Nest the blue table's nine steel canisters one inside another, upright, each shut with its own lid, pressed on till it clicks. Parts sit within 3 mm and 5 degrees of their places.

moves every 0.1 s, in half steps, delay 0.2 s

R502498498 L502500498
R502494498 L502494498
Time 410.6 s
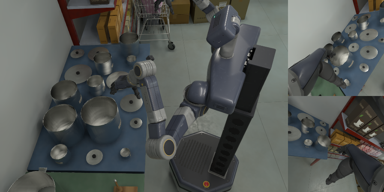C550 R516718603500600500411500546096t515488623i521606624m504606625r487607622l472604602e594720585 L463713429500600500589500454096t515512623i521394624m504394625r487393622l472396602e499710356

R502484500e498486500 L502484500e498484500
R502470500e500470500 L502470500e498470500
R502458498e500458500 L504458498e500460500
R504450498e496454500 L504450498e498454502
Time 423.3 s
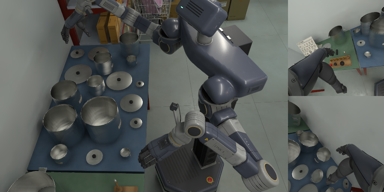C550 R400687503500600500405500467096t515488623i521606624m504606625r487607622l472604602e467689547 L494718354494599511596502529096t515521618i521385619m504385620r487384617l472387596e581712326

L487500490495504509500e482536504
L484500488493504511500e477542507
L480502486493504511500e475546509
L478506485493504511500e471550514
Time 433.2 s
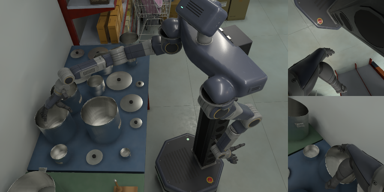C550 R367757433506599484406500467096t515479618i521615619m504615620r487615617l472612596e448717500 L620852421592519533518402506096t515521618i521385619m504385620r487384617l472387596e604744411

R543496571500502500500
R551496584
R553494586e542528581
R548494577e541520570
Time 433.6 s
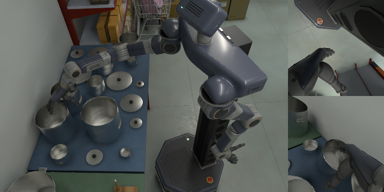C550 R377755450505599484405499468096t515479618i521615619m504615620r487615617l472612596e454723516 L621852421592519533518402506096t515521618i521385619m504385620r487384617l472387596e605744411

R538496560500500498500e534516550
R525498537
R512500515
hold
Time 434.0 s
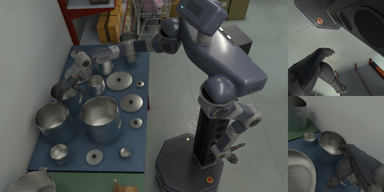C550 R384755461505598483405500468096t515479618i521615619m504615620r487615617l472612596e462727528 L621852421592519533518402506096t515521618i521385619m504385620r487384617l472387596e604744411

hold
B501497503
B506488513
B513475527
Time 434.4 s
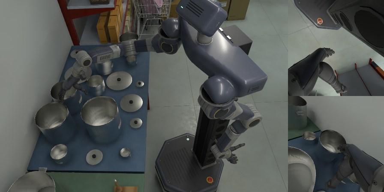C550 R383755461506598484405500468096t515479618i521615619m504615620r487615617l472612596e462727528 L620852421592519533518402506096t515521618i521385619m504385620r487384617l472387596e604744412

B520463540
B525456549
B527452553
B526453552
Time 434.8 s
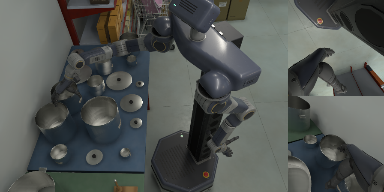C550 R371755453507598484410500457096t515479618i521615619m504615620r487615617l472612596e441727528 L611852440588519544517402508096t515521618i521385619m504385620r487384617l472387596e596744429

B522459546
B517469536
B510481522
hold
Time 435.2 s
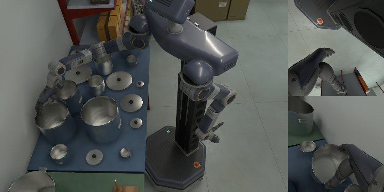C550 R355756440510598485417500445096t515479618i521615619m504615620r487615617l472612596e415727524 L595852462581519555516402511096t515521618i521385619m504385620r487384617l472387596e582744448

L506502499500500500500
hold
hold
hold
